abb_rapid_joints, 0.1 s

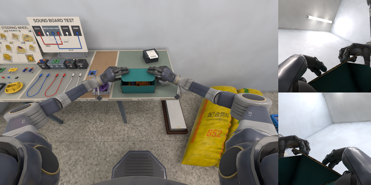R joints 40 67 -112 50 26 71 26, 594 -85 155, 49 80 -34, -17 47 86, 77, tips 15 2 124, 24 94 125, 6 94 125, -10 41 62, -21 40 56. L joints 45 62 -102 53 13 67 30, 591 97 155, 52 -78 -34, 16 48 -86, 82, tips 16 2 125, 24 -95 125, 6 -95 126, -10 -40 66, -21 -39 60. Torso joints 581. Base. Head 0 54. Camera 106 0 632, 59 0 -81, 0 -100 0
T_ROB_R: MoveAbsJ [39.7,66.6,-112.2,50.0,26.1,70.7,26.0], vmax, fine, tool0;
T_ROB_R: g_MoveTo 77.1;
T_ROB_R: Set_thumb [14.7,1.9,124.4];
T_ROB_R: Set_index [23.7,93.7,125.1];
T_ROB_R: Set_middle [6.0,94.3,124.6];
T_ROB_R: Set_ring [-10.0,40.8,61.8];
T_ROB_R: Set_little [-21.3,39.7,55.9];
T_ROB_L: MoveAbsJ [44.8,61.5,-102.5,53.1,12.7,67.2,30.2], vmax, fine, tool0;
T_ROB_L: g_MoveTo 82.2;
T_ROB_L: Set_thumb [16.2,1.8,124.7];
T_ROB_L: Set_index [23.9,-95.4,125.2];
T_ROB_L: Set_middle [6.3,-95.5,125.7];
T_ROB_L: Set_ring [-9.6,-40.2,66.2];
T_ROB_L: Set_little [-21.1,-38.8,59.8];
Set_torso [580.8];
Set_base [0.0,0.0,0.0];
Set_head [-0.1,54.1];

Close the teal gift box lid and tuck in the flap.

T_ROB_R: MoveAbsJ [39.6,66.6,-112.3,50.1,26.0,70.3,25.9], vmax, fine, tool0;
T_ROB_R: g_MoveTo 74.8;
T_ROB_R: Set_thumb [16.5,2.3,124.5];
T_ROB_R: Set_index [23.7,92.5,125.2];
T_ROB_R: Set_middle [6.2,90.6,125.0];
T_ROB_R: Set_ring [-9.9,40.8,63.8];
T_ROB_R: Set_little [-21.4,39.7,56.9];
T_ROB_L: MoveAbsJ [50.8,63.2,-103.2,59.1,12.7,63.4,32.2], vmax, fine, tool0;
T_ROB_L: g_MoveTo 96.0;
T_ROB_L: Set_thumb [17.2,14.8,121.7];
T_ROB_L: Set_index [23.9,-105.4,124.3];
T_ROB_L: Set_middle [6.3,-108.5,125.7];
T_ROB_L: Set_ring [-9.6,-40.0,66.7];
T_ROB_L: Set_little [-20.5,-38.8,59.9];
Set_base [0.2,0.0,0.0];
Set_head [0.0,54.0];
